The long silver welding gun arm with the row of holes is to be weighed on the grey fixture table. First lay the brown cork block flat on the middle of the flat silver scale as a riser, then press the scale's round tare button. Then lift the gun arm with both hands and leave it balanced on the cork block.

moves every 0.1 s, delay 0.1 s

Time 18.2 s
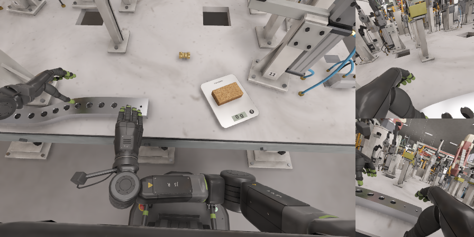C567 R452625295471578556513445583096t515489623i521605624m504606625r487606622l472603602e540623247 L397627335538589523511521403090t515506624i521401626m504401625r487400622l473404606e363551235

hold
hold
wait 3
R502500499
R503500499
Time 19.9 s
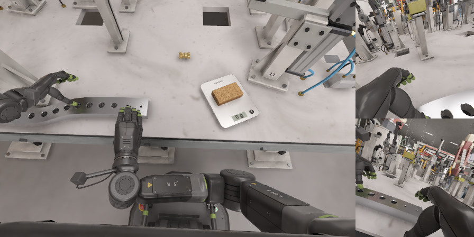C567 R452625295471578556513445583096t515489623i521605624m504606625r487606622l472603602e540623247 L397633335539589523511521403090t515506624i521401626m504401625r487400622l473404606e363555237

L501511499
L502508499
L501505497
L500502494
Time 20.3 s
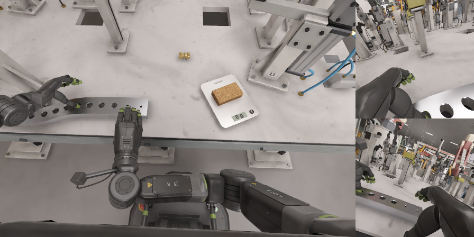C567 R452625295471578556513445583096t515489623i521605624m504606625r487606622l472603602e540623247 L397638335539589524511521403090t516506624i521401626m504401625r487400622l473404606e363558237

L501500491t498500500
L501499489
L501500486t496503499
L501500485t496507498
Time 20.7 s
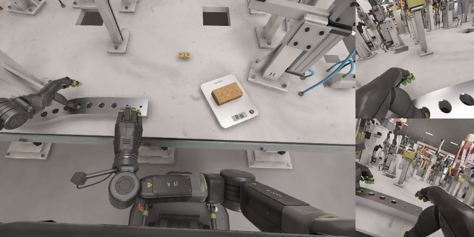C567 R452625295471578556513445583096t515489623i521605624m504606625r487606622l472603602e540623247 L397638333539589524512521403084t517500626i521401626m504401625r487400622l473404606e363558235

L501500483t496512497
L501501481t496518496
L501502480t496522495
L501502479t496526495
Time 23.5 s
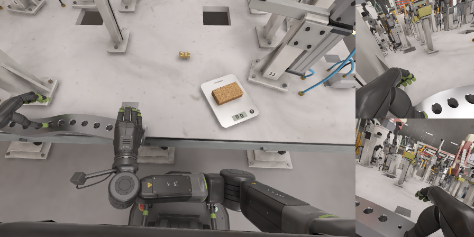C567 R452625295471578556513445583096t515489623i521605624m504605625r487606622l472603602e540623247 L374628309535589528509527404080t515501624i521406626m504406625r487405622l473404607e371573198

L456496482514504508500e523539488
L456496482514504509500
L456496482513503509500
L458497482513503508500
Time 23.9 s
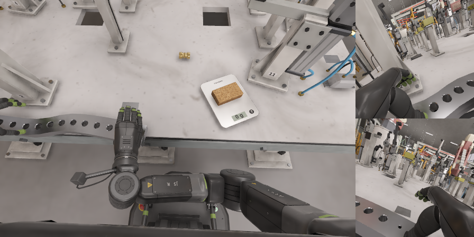C567 R452625295471578556513445583096t515489623i521605624m504605625r487606622l472603602e540623247 L355627302528586544500545411080t515501624i521406626m504406625r487405622l473404607e380588195

L464498484511503507500
L471498488509503506500
L477497491507502505500
L484498494505501503500
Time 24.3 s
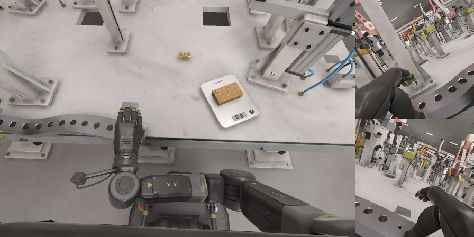C567 R452625295471578556513445583096t515489623i521605624m504605625r487606622l472603602e540623247 L341626297522580555492558419080t515501624i521406626m504406625r487405622l473404607e382593200

L492498497
hold
hold
hold
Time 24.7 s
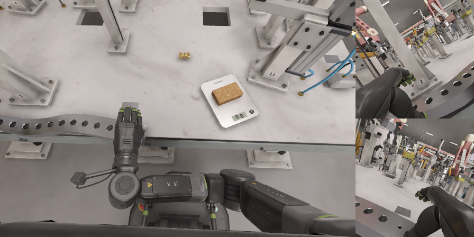C567 R452625295471578556513445583096t515489623i521605624m504605625r487606622l472603602e540623247 L338626296521579558491560421080t515501624i521406626m504406625r487405622l473404607e381594201

hold
hold
L502499500
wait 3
R501507498500501500500 L501506503500501501500
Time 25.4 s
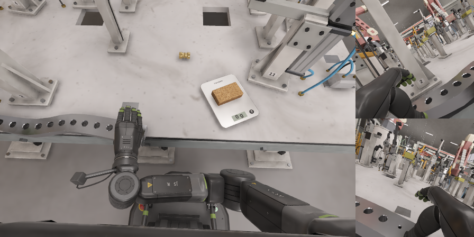C567 R452625295471578556513445583096t515489623i521605624m504605625r487606622l472603602e540623247 L338626296521579558491560421080t515501624i521406626m504406625r487405622l473404607e381594201

R500516497500503500500 L502515505500503501500e497502512
R500526495500504500500 L502524508500504500500
R499531494500505500500 L502528509500504500500
R500532497 L502528510500503500500
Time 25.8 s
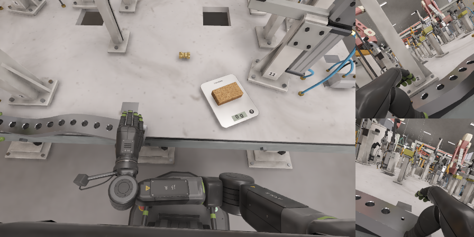C567 R452633294473578557517445582096t515489623i521605624m504605625r487606622l472603602e540623245 L339633298523579557488560421080t515501624i521406626m504406625r487405622l473404607e381595205

R500530502e499500498 L502526509
R501524507 L501521509
R501518508 L501517508
R501513507 L501512506
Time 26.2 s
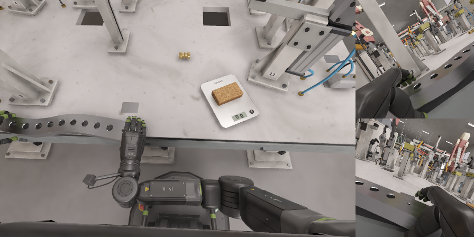C567 R452645295475578558518445582096t515489623i521605624m504605625r487606622l472603602e540624243 L339644302524579557486561422080t515501624i521406626m504406625r487405622l473404607e381598216

R501510505t500502501i500493501m500497500r500497500l500491505 L502508504t500496500i500502500m500503500r500503500
R501505503t500508501i500491501m500492500r500492500 L501504500t500491500i500508500m500508500r500509500l500504502
Rt500511501m500488500r500489500l500498502 L501501497t500488500i500511500m500511500r500512500l500508503
Rt500506500i500495500m500495500r500495500l500503498 L500499495t500496500i500501500m500499500r500504500l500505502
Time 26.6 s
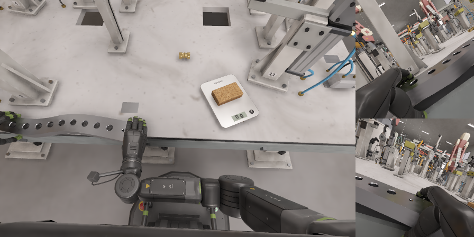C567 R452647297475577558518445581089t515494625i521597625m504600625r488600622l472601604e539624243 L339646303524579557486561422072t515496624i521407625m504411625r487410622l473406607e381599218

Rt500504500i500497500m500495500r500495500l500503498 L500500494t500487501i499506501m500499500r501501500l500499500
R500502499499500501500m500501500r500495500 Lt501476498i499512501m500502499r501498500l500503501
Rt500507501i500495501m500498500 L501500496t502467495i499519500m500507499r501504500l500502501
Rt500507501i500494501 Li499520500r500505500l500503501
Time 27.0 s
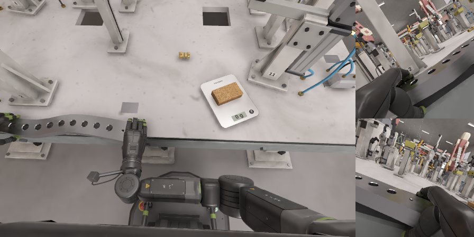C567 R452647297475578558518445582079t515501625i521596625m504595625r488592622l472605602e539624243 L339646302524579556485560421060t516486625i521408626m504414625r488412622l473408608e381599217

Rt500509501i500491501m500496500r500496500 Lt501471493i500523498m500510499r500505500l500503501
Rt500508500i499491501m500496500 L501500499t500476493i500525497m501513498r500504500l500504501
Rt500508500i499490501m500496500r500498500 Lt500474492i500525497m501512498r500505500l500506502
Rt500509500i499488501m500497500r500498500l500498501 Li499522498r500505500
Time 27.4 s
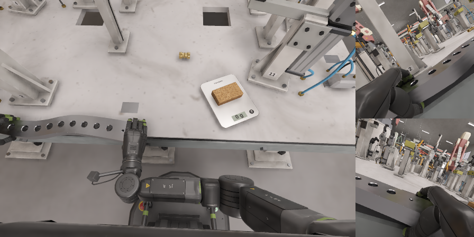C567 R452647297474578558518445582070t515507625i521594625m504591625r488590621l472605602e539624243 L339646301524579556486560421045t517478624i521415625m504420624r488418622l473411609e381599217

R501500499t501510500i499486501m500496500r500497500 Lt500471491i499524498m500511499r500505500
R501498499t501511500i499485501m500496500 L501498500r500505499l500502501
R501496499t501512499r500497500l499499501 L501496500
R501493499t500513499i499485500r500496500 L501493500
R501489499t500514499m500498499 L501489500
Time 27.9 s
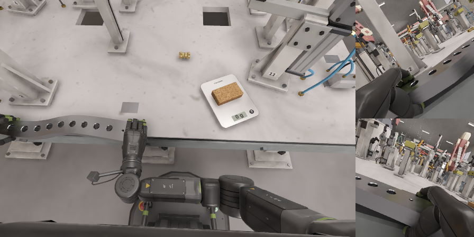C567 R452647297475578558518445582065t515509625i521593625m504586625r488589621l472604602e540624243 L339646301524579556486560422045t517479623i521417625m504422625r488422621l473412610e382599216

R501484499t500515499i500486500 L501484500
R501479499t501518499r500497500 L501478500
R501474499t502521499i500488500m500499500r500497500e497497505 L501473500t500469491i500520497m500507498r500503500l500499500e494490491
R502469497t502521499i500487500 L500469500t502468491i500520497m500508498r500504500l500498499
